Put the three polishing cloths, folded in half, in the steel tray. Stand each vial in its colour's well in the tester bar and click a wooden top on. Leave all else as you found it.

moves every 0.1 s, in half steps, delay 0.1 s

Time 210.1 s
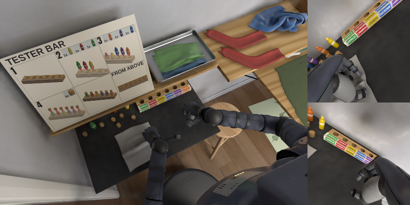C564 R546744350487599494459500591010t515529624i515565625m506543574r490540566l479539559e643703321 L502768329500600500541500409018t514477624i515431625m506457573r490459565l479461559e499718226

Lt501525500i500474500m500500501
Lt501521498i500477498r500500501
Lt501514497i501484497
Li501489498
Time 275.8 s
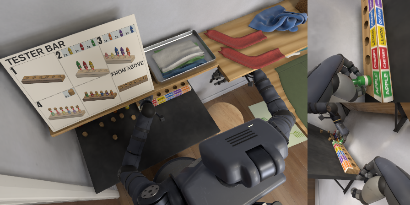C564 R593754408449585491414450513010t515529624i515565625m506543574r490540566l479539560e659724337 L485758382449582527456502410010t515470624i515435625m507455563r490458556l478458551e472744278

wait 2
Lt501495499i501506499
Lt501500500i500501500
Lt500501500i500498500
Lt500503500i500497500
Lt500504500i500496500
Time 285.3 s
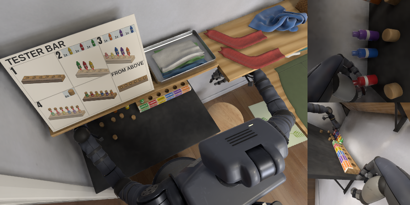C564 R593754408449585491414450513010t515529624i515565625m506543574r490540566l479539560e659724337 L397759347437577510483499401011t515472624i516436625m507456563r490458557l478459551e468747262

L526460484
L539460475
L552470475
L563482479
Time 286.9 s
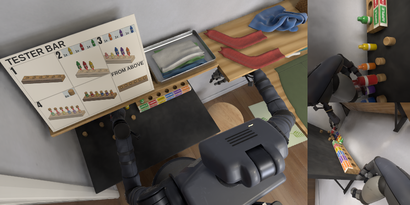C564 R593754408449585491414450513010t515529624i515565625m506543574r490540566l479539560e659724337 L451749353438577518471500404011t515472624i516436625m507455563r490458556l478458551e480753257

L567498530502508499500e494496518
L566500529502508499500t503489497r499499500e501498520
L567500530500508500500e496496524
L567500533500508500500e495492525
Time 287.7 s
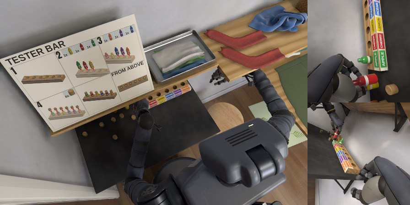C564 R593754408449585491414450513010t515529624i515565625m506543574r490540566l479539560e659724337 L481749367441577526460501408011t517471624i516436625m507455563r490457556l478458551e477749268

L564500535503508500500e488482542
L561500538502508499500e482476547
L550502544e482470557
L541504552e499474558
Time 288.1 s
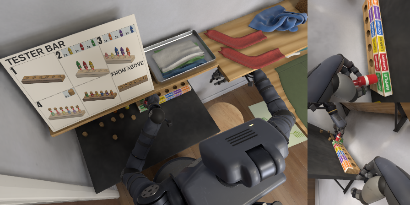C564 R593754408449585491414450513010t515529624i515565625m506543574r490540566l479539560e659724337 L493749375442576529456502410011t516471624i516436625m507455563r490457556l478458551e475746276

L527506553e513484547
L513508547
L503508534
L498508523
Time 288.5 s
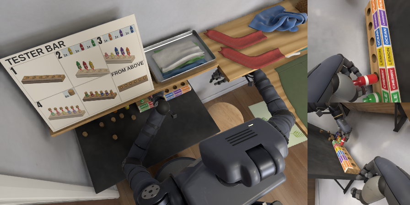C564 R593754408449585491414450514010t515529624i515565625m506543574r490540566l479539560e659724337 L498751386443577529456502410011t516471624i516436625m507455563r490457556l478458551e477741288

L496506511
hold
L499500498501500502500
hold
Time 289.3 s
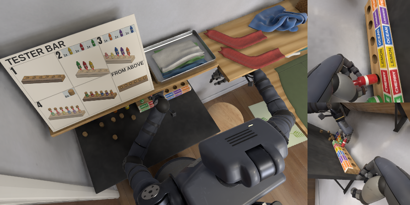C564 R593754408449585491414450513010t515529624i515565625m506543574r490540566l479539560e659724337 L498752388442576529456501410011t516471624i516436625m507455563r490457556l478458551e477741288

L502502499497500503500
hold
hold
hold
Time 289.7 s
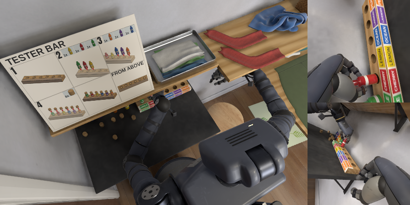C564 R593754408449585491414450513010t515529624i515565625m506543574r490540566l479539560e659724337 L498752388440575527456498410011t516471624i516435625m507455563r490457556l478458551e478741289

L499502498
L499504498
L499508498
L499510498
L498508501
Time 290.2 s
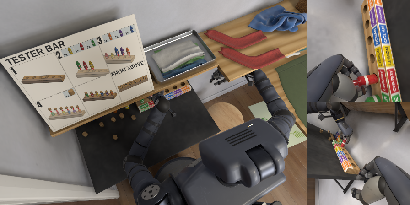C564 R593754408449585491414450513010t515529624i515565625m506543574r490540566l479539560e659724337 L498753387440576527456498410011t516471624i516435625m507455563r490457556l478458551e478741289

L498504501
L500502500
hold
hold
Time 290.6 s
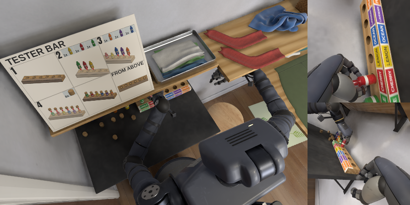C564 R593754408449585491414450513010t515529624i515565625m506543574r490540566l479539560e659724337 L498754388440575527456498410011t516471624i516435625m507455563r490457556l478458551e478741288

hold
L500500500
L500504500
L500506500
L499508498
L499508498
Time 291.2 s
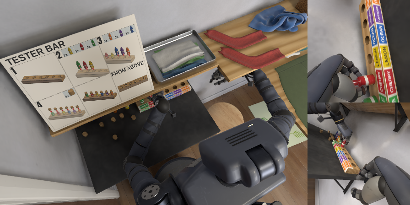C564 R593754408449585491414450513010t515529624i515565625m506543574r490540566l479539560e659724337 L498756388440576527456498410011t516471624i516435625m507455563r490457556l478458551e478742288

L500508500
L500508500
L502508499
L502506499
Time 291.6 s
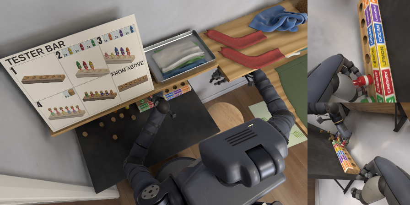C564 R593754408449585491414450513010t515529624i515565625m506543574r490540566l479539560e659724337 L498757388440575527456498410011t516471624i516435625m507455563r490457556l478458551e478742287

L500504500
hold
hold
L500502500t500492498i501507499
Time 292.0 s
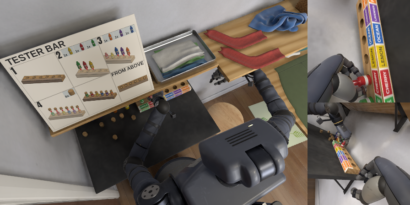C564 R593754408449585491414450513010t515529624i515565625m506543574r490540566l479539560e659724337 L498758388440575528456498410011t515471624i516435625m507455563r490457556l478458551e478742287

Lt500497499i500502499
Lt500501500i500499500
Lt500502500i500498500
Lt500503500i500497500
Lt500504500i500496500
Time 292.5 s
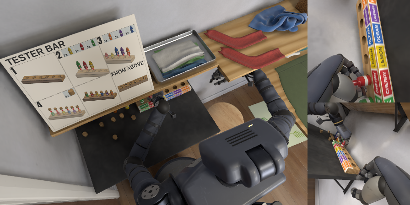C564 R593754408449585491414450513010t515529624i515565625m506543574r490540566l479539560e659724337 L498758388440575527456498410014t515473624i516433625m507455563r490457556l478458551e478742287

Lt501506500i500496500m500501505r500501502l500501504
Li500497500m500502507r500502506l500501503
Lt500502500i500498500m500501507r500501504l501502505
Lm499500506l500500503
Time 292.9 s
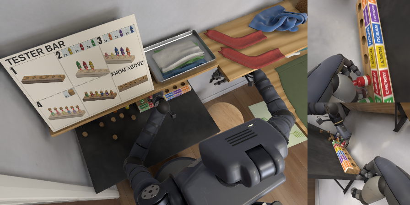C564 R593754408449585491414450513010t515529624i515565625m506543574r490540566l479539560e659724337 L498758388440575527456498410021t516479624i515429625m507457569r490459560l478460554e478742287

Lr500500502l500500503
Lm500500503l500500503
Lr500500502l501500502
Lr500500502
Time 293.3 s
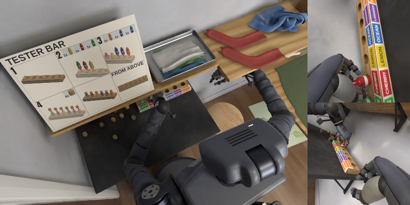C564 R593754408449585491414450513010t515529624i515565625m506543574r490540566l479539560e659724337 L498758388440575527456498410022t515479624i516428625m506457574r490459563l478460558e478742287

Lr500500502l501500501
hold
Lr500500501l500501501
L502498499r500501501
L509488495
L519478489
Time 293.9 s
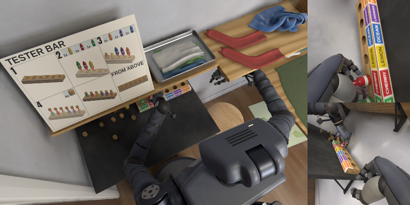C564 R593754408449585491414450513010t515529624i515565625m506543574r490540566l479539560e659724337 L498758388440575527456498410022t515479624i516428625m506457574r490459565l478461560e478742287

L530468486r500500501
L531462481
L515464472499500496500
L492472460497500490500
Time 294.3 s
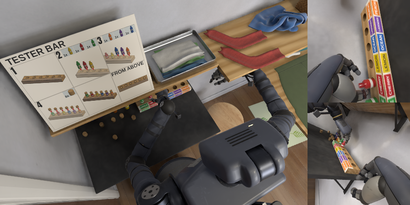C564 R593754408449585491414450513010t515529624i515565625m506543574r490540566l479539560e659724337 L504750384441576528456499410021t515479624i516428625m506457574r490460566l478461560e480742288

L473480455494500487500e467498476
L463484458496500485500e444486477
L453492469e441486474
L445502478
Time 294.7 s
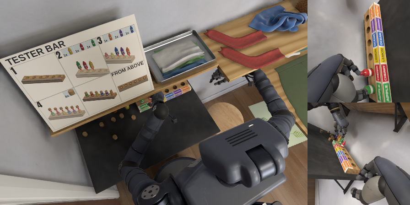C564 R593754408449585491414450513010t515529624i515565625m506543574r490540566l479539560e659724337 L496746374449582526456500410021t515479624i516428625m506457574r490460566l478461560e470741282

L441504482
L442504483
L446504485
L452502486
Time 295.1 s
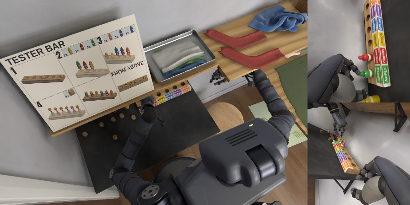C564 R593754408449585491414450513010t515529624i515565625m506543574r490540566l479539560e659724337 L484748370449582526456500410021t515479624i516428625m506457574r490460566l478461560e462740274

L464502488
L475502492
L486500496
L496500498
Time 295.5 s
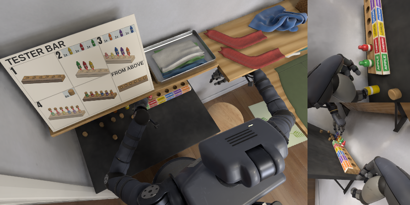C564 R593754408449585491414450513010t515529624i515565625m506543574r490540566l479539560e659724337 L478748368449582525456500410021t515479624i516428625m506457574r490460566l478461560e458739270

hold
hold
L493502504
L482506507
L473510512
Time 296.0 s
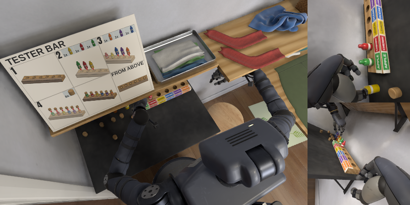C564 R593754408449585491414450513010t515529624i515565625m506543574r490540566l479539560e659724337 L476748369448582525456500410021t515479624i516428625m506457574r490460566l478461560e457738270

L469514513
L468516514
L468516514
L473522512
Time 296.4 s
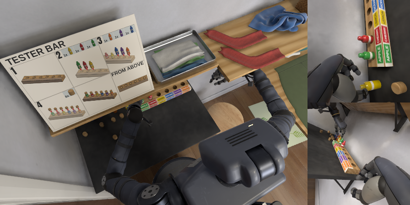C564 R593754408449585491414450513010t515529624i515565625m506543574r490540566l479539560e659724337 L470751372448582525456500410021t515479624i516428625m506457574r490460566l478461560e456737269

L478528508
L482530507
L484526506
L487520506
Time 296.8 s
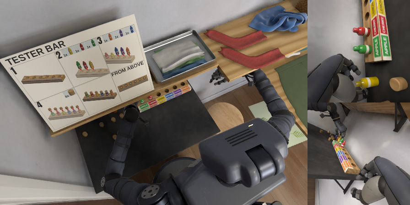C564 R593754408449585491414450513010t515529624i515565625m506543574r490540566l479539560e659724337 L465758374449582525456500410021t515479624i516428625m506457574r490460566l478461560e455737268

L491514505
L495506504
hold
hold
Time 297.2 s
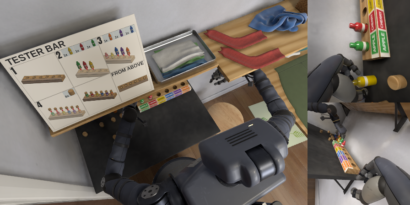C564 R593754408449585491414450513010t515529624i515565625m506543574r490540566l479539560e659724337 L463760375448582525456500410021t515479624i516428625m506457574r490460566l478461560e455737268

hold
Lt500495500i500504500
hold
Lt500495500i500504500
Lt500496500i500504500
Lt500496500
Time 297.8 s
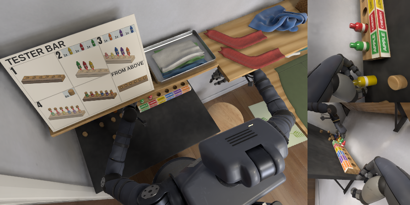C564 R593754408449585491414450513010t515529624i515565625m506543574r490540566l479539560e659724337 L463760375448582525456500410014t515474624i516432625m506457574r490460566l478461560e455737268

Lt500496500i500504500
Lt500499500i499500500
Lt500496499i500504499m500500499r500500499l501500499
Lt501491497i501509497m500500497r500500497l501500497
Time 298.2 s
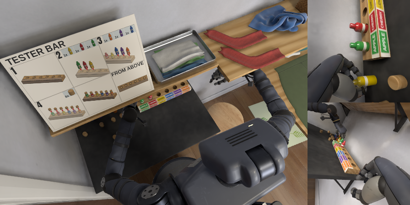C564 R593754408449585491414450513010t515529624i515565625m506543574r490540566l479539560e659724337 L463760375448582525456500410012t515472625i515433626m507457574r490460566l478461560e455737268

Lt501490497i502510497
Lt500490497i501510497m500500497r500500497l501500497
Lm500500497r500500497l501499497
Li501510498m500500497
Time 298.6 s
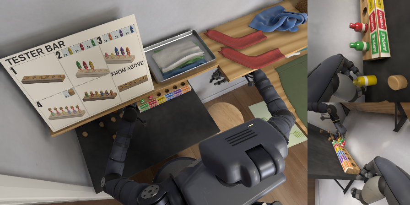C564 R593754408449585491414450513010t515529624i515565625m506543574r490540566l479539560e659724337 L463760375448582525456500410010t515471624i515435625m507457571r490460563l479461556e455737268

Lt501489498m500500497r500500497l500500498
Lm500500497l500500498
Lt501489497m500500497r500499497l500500498
Li502511497m500500497l500499498
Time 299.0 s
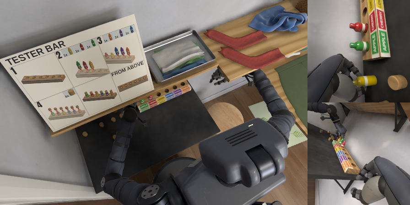C564 R593754408449585491414450513010t515529624i515565625m506543574r490540566l479539560e659724337 L463760375448582525456500410010t515470624i515435625m507457567r490460559l479460553e455737268

hold
Lm500499498r500499498l500499499
L502490499
L505476496
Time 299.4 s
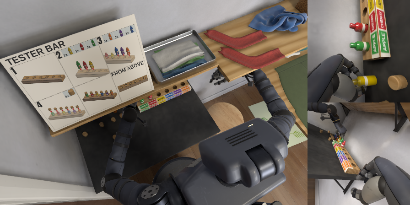C564 R593754408449585491414450513010t515529624i515565625m506543574r490540566l479539560e659724337 L463760375448582525456500410010t515470624i516435625m507456564r490459557l478459552e455737268

L514462488i501511497m500499499r500498499l500499499
L530454480
L546458480
L558472482
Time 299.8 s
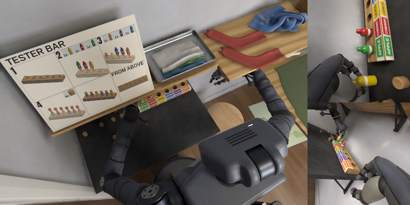C564 R593754408449585491414450513010t515529624i515565625m506543574r490540566l479539560e659724337 L468751372449582526456500410010t515470624i516435625m507455563r490457556l478458550e455737269

L565484487
L570492493
L571496503
L570500512500502500500
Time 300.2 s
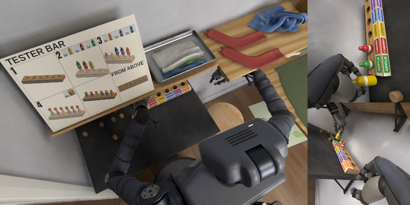C564 R593754408449585491414450513010t515529624i515565625m506543574r490540566l479539560e659724337 L483748370448582526456500410010t515470624i516435625m507455562r490457556l478458550e462740274

L568500522
L567500527503504500500
L565500531504506499500
L564500533504506499500
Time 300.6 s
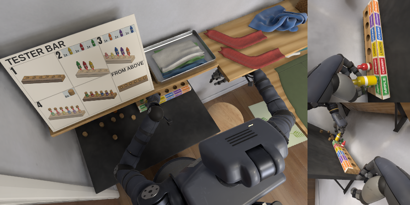C564 R593754408449585491414450513010t515529624i515565625m506543574r490540566l479539560e659724337 L496748374449582527454501411010t515470624i516435625m507455563r490457556l478458550e469741280

L558500538503504500500
L548502548
L534506553
L515508552
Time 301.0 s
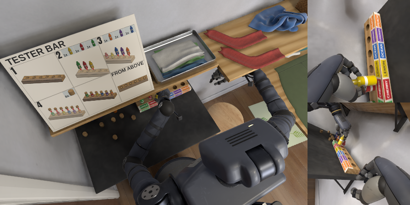C564 R593754408449585491414450513010t515529624i515565625m506543574r490540566l479539560e659724337 L509748383450581530452502412010t515470624i516435625m507455562r490457556l478458550e478741289

L502510543
L496512529
L496508514
L498502504
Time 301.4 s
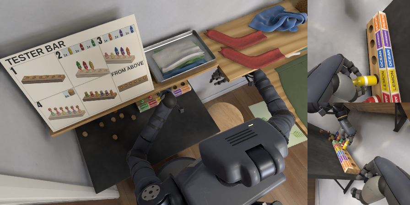C564 R593754408449585491414450513010t515529624i515565625m506543574r490540566l479539560e659724337 L511751393450581530452502412010t515470624i516435625m507455562r490457556l478458550e482738295

hold
hold
L499502498503500500500
L500504500
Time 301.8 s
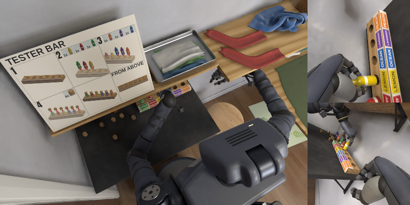C564 R593754408449585491414450513010t515529624i515565625m506543574r490540566l479539560e659724337 L511751393450581530452503412010t515470624i516435625m507455562r490457556l478458550e482738295

L500504500503500500500
hold
hold
hold
L500504500
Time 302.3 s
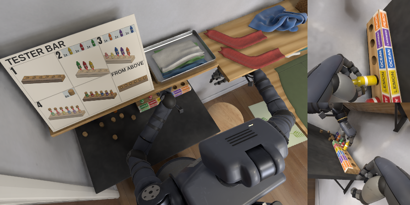C564 R593754408449585491414450513010t515529624i515565625m506543574r490540566l479539560e659724337 L511752393450580532452504413010t515470624i516435625m507455562r490457556l478458550e482739294

L500506500
L500508500
L499508498
L499508498
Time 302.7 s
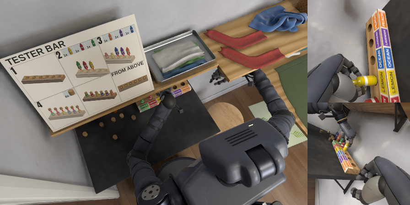C564 R593754408449585491414450513010t515529624i515565625m506543574r490540566l479539560e659724337 L511753393450580532452504412010t515470624i516435625m507455562r490457556l478458550e482739294

L502504499
L502502499
hold
hold
L500502500
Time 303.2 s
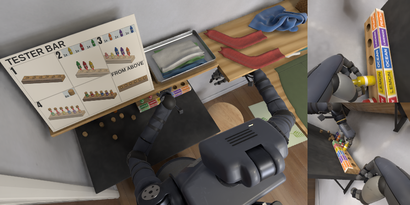C564 R593754408449585491414450513010t515529624i515565625m506543574r490540566l479539560e659724337 L511754393450580532452504413010t515470624i516435625m507455562r490457556l478458550e482739293

L500504500
L500506500
L500508500
L499508498
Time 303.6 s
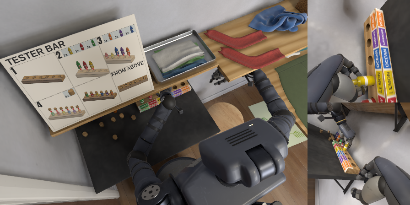C564 R593754408449585491414450513010t515529624i515565625m506543574r490540566l479539560e659724337 L511755393450580532452504413010t515470624i516435625m507455562r490457556l478458550e482740293

L499508498
L500508500
L500508500
L500506500
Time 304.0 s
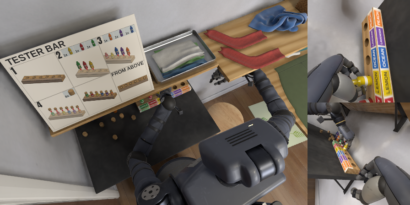C564 R593754408449585491414450513010t515529624i515565625m506543574r490540566l479539560e659724337 L511757393450580532452504412010t515470624i516435625m507455562r490457556l478458550e482740292

L500504500
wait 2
Lt501495499i501506499
Lt501500500i501500500
Lt500502500i500499500
Lt500503500i500497500
Lt500504500i500496500
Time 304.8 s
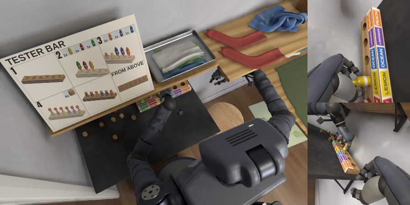C564 R593754408449585491414450513010t515529624i515565625m506543574r490540566l479539560e659724337 L511758393450580532452504413013t515472624i516433626m507455562r490457556l478458550e482740292

Lt500506500i500495500m500501503r500501502l500501501
Lm500501506r500504504l501502505
Lr500501505l500501504
Lm500500506r500501503l501502504
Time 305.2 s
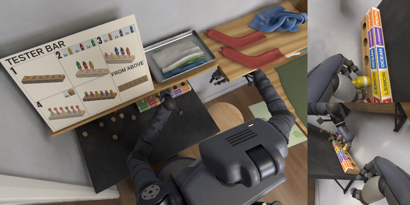C564 R593754408449585491414450513010t515529624i515565625m506543574r490540566l479539560e659724337 L511758393450580532452504413021t514478624i516428626m507456567r490459559l478460553e482740292

Lm499500506r499499504l500501504
Lt501501500l501501504
Lr500499503l500500503
Li499500500m500500501r500500502
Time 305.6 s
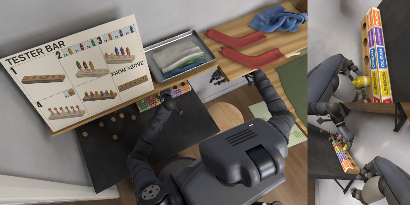C564 R593754408449585491414450513010t515529624i515565625m506543574r490540566l479539560e659724337 L511758393450580532452504413021t515478624i516428626m506456573r490459563l478461558e482740292

hold
Lr500501501
hold
Lr500501501
L503494497
L512486493
L520476486
